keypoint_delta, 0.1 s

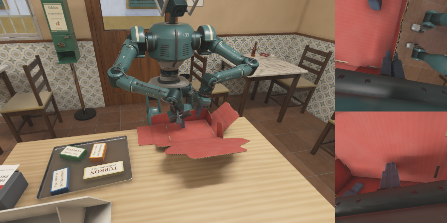R 88 597 802, 26 94 22, -93 31 -21, 0. L 173 571 872, -20 98 -3, -20 -1 98, 3. Base. Camera 1474, 1 54 84, 100 -1 0

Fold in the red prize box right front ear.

R490477492498499502498499502 L500500498502501492500500501 B500500500
